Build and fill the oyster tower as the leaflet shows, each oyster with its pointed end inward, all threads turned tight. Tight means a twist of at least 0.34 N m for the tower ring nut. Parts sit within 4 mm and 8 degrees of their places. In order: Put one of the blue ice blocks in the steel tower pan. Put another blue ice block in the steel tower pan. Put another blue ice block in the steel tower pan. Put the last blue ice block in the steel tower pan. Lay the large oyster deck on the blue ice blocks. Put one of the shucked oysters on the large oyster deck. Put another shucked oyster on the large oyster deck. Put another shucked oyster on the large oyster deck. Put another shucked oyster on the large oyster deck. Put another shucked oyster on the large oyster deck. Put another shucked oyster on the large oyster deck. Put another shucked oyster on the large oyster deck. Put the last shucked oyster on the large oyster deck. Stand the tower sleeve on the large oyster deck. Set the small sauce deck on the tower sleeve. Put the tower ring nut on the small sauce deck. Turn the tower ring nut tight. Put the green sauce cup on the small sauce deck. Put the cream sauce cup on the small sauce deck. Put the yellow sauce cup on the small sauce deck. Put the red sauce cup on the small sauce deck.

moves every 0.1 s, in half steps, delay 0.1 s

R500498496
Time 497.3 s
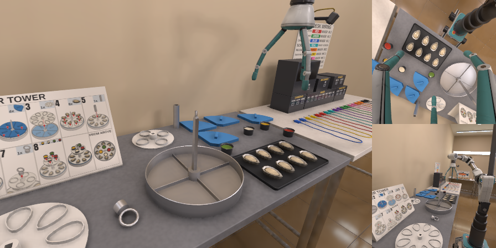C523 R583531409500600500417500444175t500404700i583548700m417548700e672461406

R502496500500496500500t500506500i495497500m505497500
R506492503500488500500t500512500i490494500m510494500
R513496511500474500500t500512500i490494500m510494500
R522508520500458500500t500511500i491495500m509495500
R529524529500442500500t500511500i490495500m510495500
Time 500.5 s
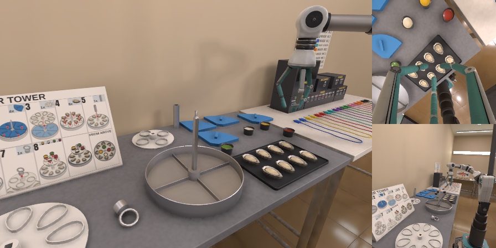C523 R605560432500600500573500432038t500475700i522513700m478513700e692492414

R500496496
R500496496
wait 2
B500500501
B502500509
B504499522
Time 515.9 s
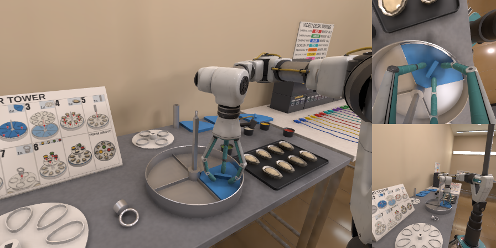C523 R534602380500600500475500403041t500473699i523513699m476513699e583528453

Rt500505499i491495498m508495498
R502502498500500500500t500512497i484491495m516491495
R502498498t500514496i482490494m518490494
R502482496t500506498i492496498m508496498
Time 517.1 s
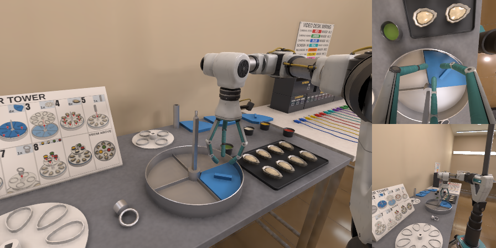C523 R538592398500600499497499400038t500475699i522513700m478513700e607523457

R512472664502436500500
R507476666502434500500
R500478665502432502500
R494482665502430502500
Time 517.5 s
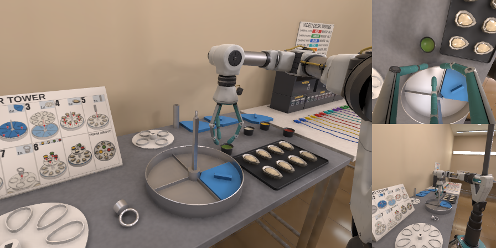C523 R539588424500600499529499404038t500475699i522513700m478513700e622522456

R488486666502430502500
R483490667502430500500
R476492665502430500500e488494503
R470498664502430500500
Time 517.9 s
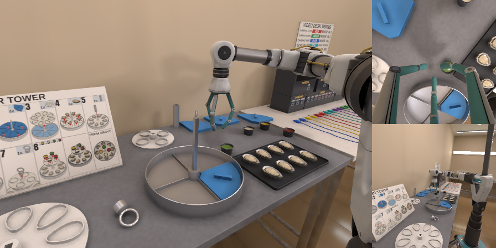C523 R537586450500600499562499421038t500475699i522513700m478513700e624522456

R464502662502432502500
R460508661502436502500
R453516657502438502500
R452528645504444502500
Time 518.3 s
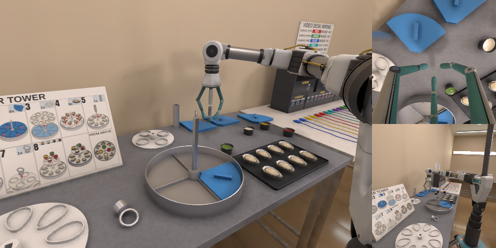C523 R531587475501600498585499447038t500475699i522513700m478513700e616521457

R452540627504450502500
R461546592504462502500
R474546559504474502500
R485534530504484502500
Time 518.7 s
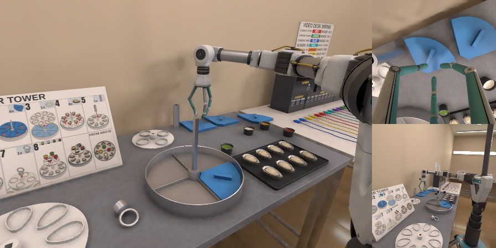C523 R524593494500600498596499470038t500475699i522513700m478513700e604523457

R493520511
hold
hold
R500498498
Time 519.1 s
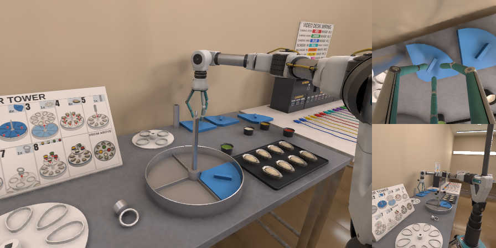C523 R523597497500600500597500475038t500475699i522513700m478513700e603524457

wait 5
R500496496
hold
hold
R502506496
R501518494498498500500
R501530494
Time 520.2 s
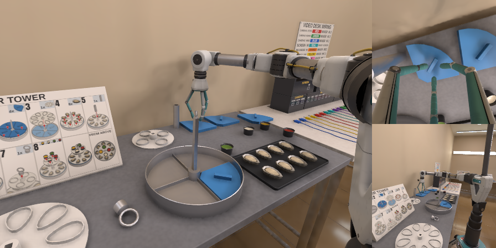C523 R522597497500600500597500475038t500475699i522513700m478513700e603524457

R502536496
R502534496500500500500
R502528496t500502500i497498500m503498500
Rt500505500i495497500m505497500
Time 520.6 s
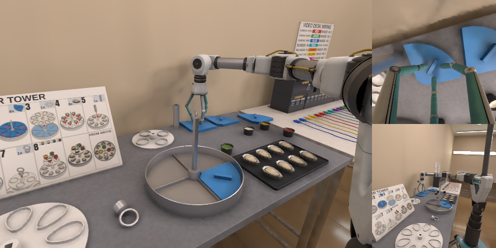C523 R522603497500600499597500476038t500475699i522513700m478513700e603526457

Ri495497500
Rt500505500i495497500m505497500
Rt500505500i495497500m505497500
Ri495497500
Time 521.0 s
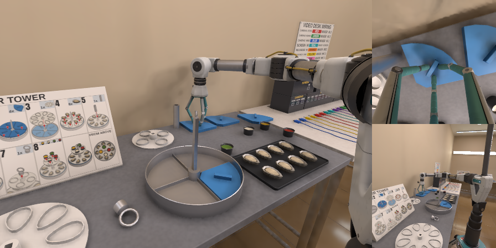C523 R522605497500600499597500476025t500481699i516509700m484509700e603527457

R502498498t500499500i495497500m505497500
Ri495497500m505497500
Ri495497500
Ri495497500m505497500
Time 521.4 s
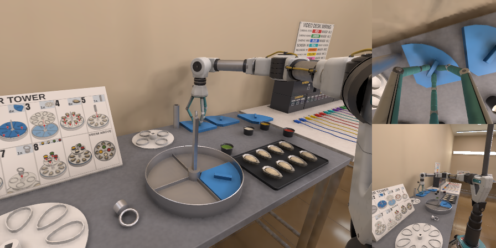C523 R522605497500600499597500476016t500480700i510506700m490506700e603527457

Ri499500500m505497500
Rm505497500
Ri498499499m502498499
Rt500507498i490494496m509494496
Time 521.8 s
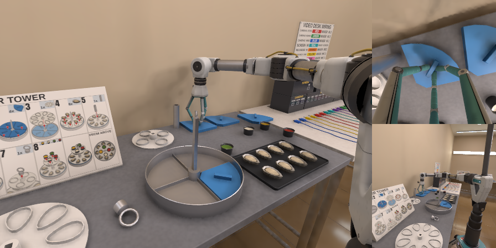C523 R522604497500600499597500476012t500480700i508506700m494505700e603527457

Rt500513496i483489492m515490492
Rt500517494i480487490m520487489
Ri481488491
Rm519488491
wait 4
R502492496
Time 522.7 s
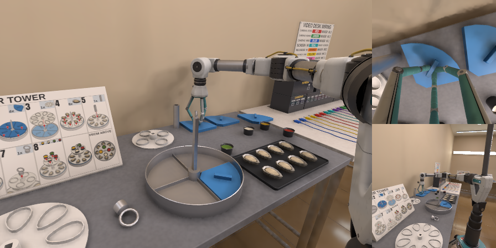C523 R522605497500600499597500476006t500483698i504503698m496503699e603527457

R502478496
R504462496
R513448485
R523444472
R539440444
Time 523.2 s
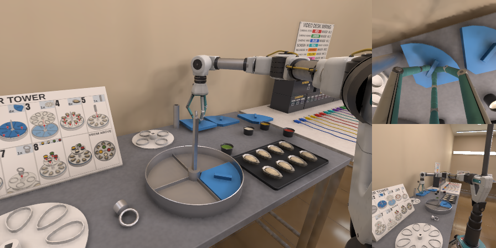C523 R523600496500600499597500476006t500483698i504503699m496503699e605525457

R548442417
R539450392500498500500
R522460375500494500500
R491470366498480500500
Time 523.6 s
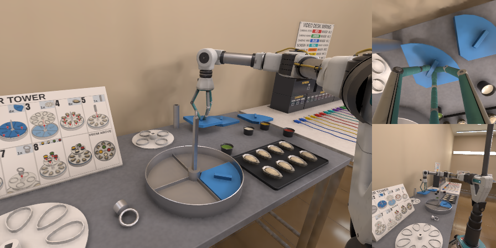C523 R529592484499600500597501476006t500483698i504503699m496503699e616523457

R464478365498464498500
R442482367498448498500e456496502
R427484371500438500500e434494503
R421486373500430500500
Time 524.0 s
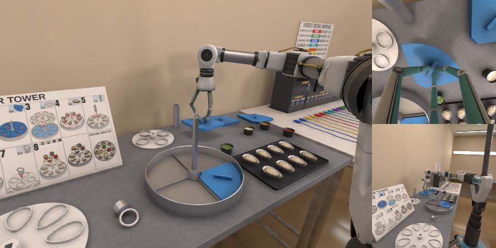C523 R524590464500600500600500495006t500483698i504503699m496503699e612523457

R419486375500426500500
R419486375498424500500
R419486375498422500500
R423484373498420502500
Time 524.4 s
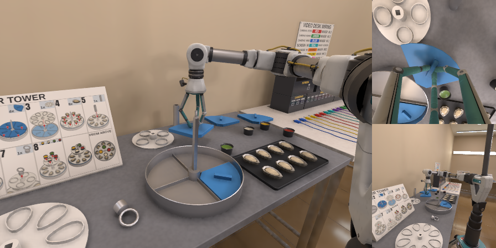C523 R512588446500600500594500533006t500483698i504503699m496503699e598522456

R427484371498420502500e404494484
R430484366500420502500
R436484366500422502500
R444486361500424502500
